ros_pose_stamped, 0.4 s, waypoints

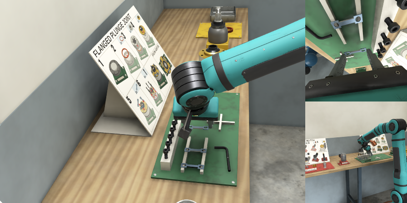R 662 -133 857, -4 -54 -84, 100 -8 0, 57. Camera 654 687 1427, 13 -85 -51, -99 -11 -8
pose: {position: {x: 0.6618, y: -0.1332, z: 0.8570}, orientation: {x: 0.705, y: 0.651, z: -0.207, w: 0.190}}
gripper: {position: 0.0571}

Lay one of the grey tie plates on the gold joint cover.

pose: {position: {x: 0.6477, y: -0.2911, z: 0.9057}, orientation: {x: 0.643, y: 0.713, z: -0.188, w: 0.209}}
gripper: {position: 0.0538}
